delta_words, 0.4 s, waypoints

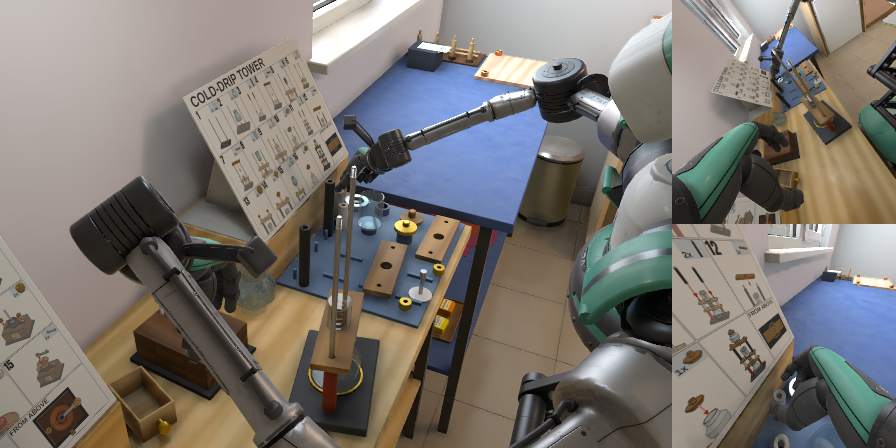R 45 686 1215, -55 83 12, 22 0 98, 20, tips 15 22 124, 15 72 125, 6 43 74, -10 40 66, -21 39 59. L -117 464 494, 0 100 0, -19 0 -98, 66, tips 15 -6 124, 24 -86 125, 6 -87 126, -10 -40 66, -21 -39 60. Base. Camera 1565, 2 55 83, 100 -4 0

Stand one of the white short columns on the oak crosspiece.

R left 1 down 30 away 2 tipaway 0 open 1t500500500i500500500m500500500r500500500l500499500 L down 1t500500500i500500500m500500500r500500500l500500500 B500500500
